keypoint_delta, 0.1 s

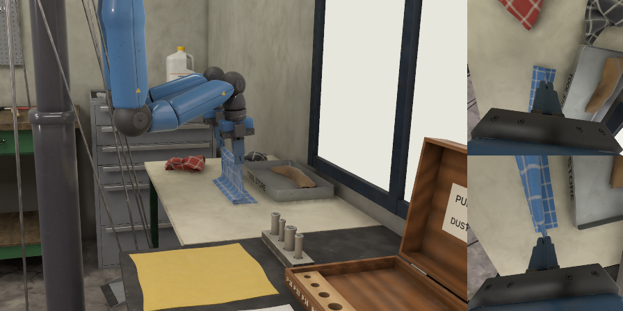R 21 353 1476, 10 99 4, 96 -10 25, 2. L -41 353 1711, 10 99 2, 96 -10 25, 2. Base. Camera 1289, 0 23 97, 100 -1 0

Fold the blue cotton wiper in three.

R477489493510499501501499499 L477489493501499501510499503
